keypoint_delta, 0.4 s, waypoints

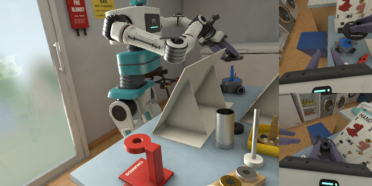R 482 175 1043, 74 66 13, 17 0 -99, 39. L 489 212 1207, 54 76 -35, -54 0 -84, 46. Base. Camera 386, -4 31 95, 99 12 0

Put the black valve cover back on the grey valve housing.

R502562498500499497500500514 L500500500500500500500500500 B500500500
